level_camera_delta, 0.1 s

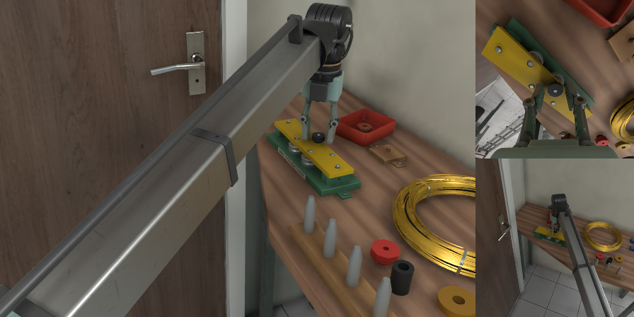R 167 454 894, 0 100 0, 94 0 -35, 38. Base. Camera 519, 0 50 87, 100 0 0

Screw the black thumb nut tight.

R500500500500477500500 B500500500
